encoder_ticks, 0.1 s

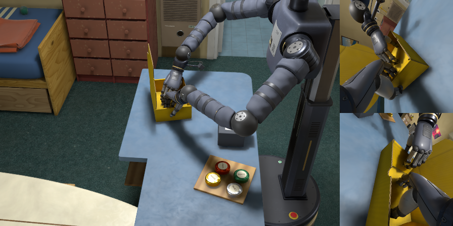R joints 65 34 -91 88 72 -34 -24, 553 -59 16, 22 -4 -97, 25 97 2, 80, tips 12 -1 124, 18 94 125, 4 93 125, -12 94 122, -28 96 106. L joints 54 41 -76 97 64 -38 -35, 553 82 46, 39 1 -92, -15 99 -6, 32, tips 15 -27 123, 21 -72 125, 4 -76 125, -12 -71 122, -28 -73 109. Torso joints 750. Base. Camera 504 1546 1236, 3 -77 -63, -100 -2 -2
2783,2440,1007,3053,2866,1658,1770,80,12,-1,124,18,94,125,4,93,125,-12,94,122,-28,96,106,2662,2510,1186,3147,2776,1619,1651,32,15,-27,123,21,-72,125,4,-76,125,-12,-71,122,-28,-73,109,750,0,0,2048

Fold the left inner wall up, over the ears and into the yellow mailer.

2772,2431,1001,3027,2885,1665,1744,79,15,1,125,21,95,125,4,94,125,-12,95,122,-28,96,106,2661,2507,1181,3137,2771,1626,1637,26,15,-30,123,21,-69,125,4,-73,125,-12,-69,122,-28,-70,109,749,0,0,2048
